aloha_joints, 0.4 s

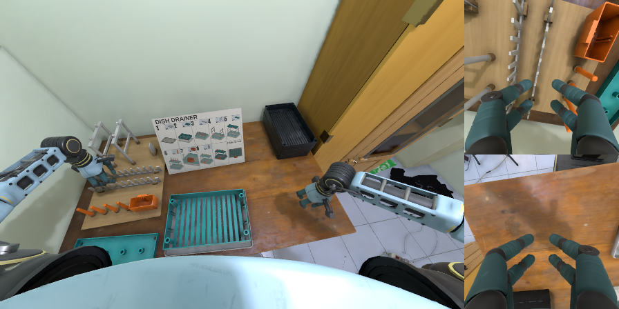R joints 32 74 -68 121 -121 68 134, 333 -299 131, 0 0 -100, -9 100 0, 22, tips 19 -19 131, 19 19 131, -19 19 131, -19 -19 131. L joints 14 70 -26 74 74 -74 17, 405 549 145, 0 0 -100, -92 -40 0, 29, tips 19 23 131, 19 -22 131, -19 -22 131, -19 22 131. Torso joints 787. Base. Camera 123 2 755, 57 2 -82, 3 -100 0
[0.238, 1.221, -0.462, 1.295, 1.289, -1.288, 0.300, 0.26, 0.019, 0.023, 0.131, 0.019, -0.022, 0.131, -0.019, -0.022, 0.131, -0.019, 0.022, 0.131, 0.558, 1.299, -1.188, 2.104, -2.119, 1.194, 2.344, 0.19, 0.019, -0.019, 0.131, 0.019, 0.019, 0.131, -0.019, 0.019, 0.131, -0.019, -0.019, 0.131, 0.787, 0.000, 0.000, 0.000]

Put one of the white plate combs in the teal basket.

[0.283, 1.174, -0.485, 1.259, 1.252, -1.298, 0.244, 0.26, 0.019, 0.023, 0.131, 0.019, -0.023, 0.131, -0.019, -0.023, 0.131, -0.019, 0.023, 0.131, 0.559, 1.298, -1.188, 2.103, -2.118, 1.194, 2.343, 0.20, 0.019, -0.019, 0.130, 0.019, 0.020, 0.131, -0.019, 0.019, 0.131, -0.019, -0.020, 0.131, 0.787, 0.000, 0.000, 0.000]
